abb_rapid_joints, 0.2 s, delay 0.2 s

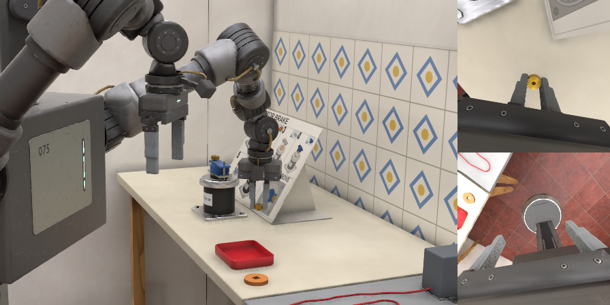R joints 138 -3 -84 108 -73 46 -149, 314 43 336, 0 0 -100, 0 -100 0, 110. L joints 124 33 116 94 41 25 54, 323 697 77, -1 0 -100, 100 9 -1, 22. Torso joints 706. Camera 785 -1153 621, -28 94 -21, 96 29 1
T_ROB_R: MoveAbsJ [137.9,-2.7,-84.1,108.4,-73.3,45.6,-149.2], vmax, fine, tool0;
T_ROB_R: g_MoveTo 110.0;
T_ROB_L: MoveAbsJ [124.2,33.3,116.4,93.9,41.4,25.4,53.5], vmax, fine, tool0;
T_ROB_L: g_MoveTo 22.1;
Set_torso [706.4];

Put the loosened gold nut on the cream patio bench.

T_ROB_R: MoveAbsJ [137.9,-2.6,-84.0,108.6,-73.3,45.6,-149.0], vmax, fine, tool0;
T_ROB_L: MoveAbsJ [113.1,32.5,121.3,92.1,45.1,17.7,33.2], vmax, fine, tool0;
T_ROB_L: g_MoveTo 11.1;
